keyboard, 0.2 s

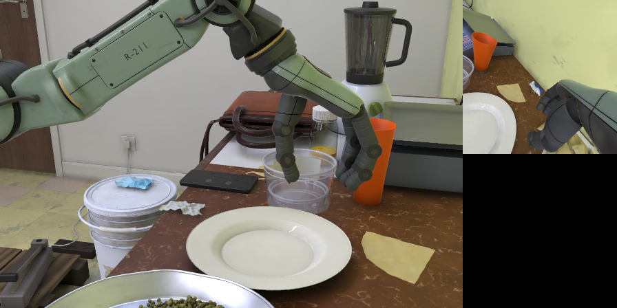R 114 261 650, -1 100 0, 100 1 3, 51, tips 20 22 149, 27 91 150, 5 92 150, -16 94 145. Camera 460, 0 34 94, 100 1 0

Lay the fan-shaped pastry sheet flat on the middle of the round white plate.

> d36 f11 w27 e5 z3 thumb -1 -11 2 index 0 6 1 middle 0 4 1
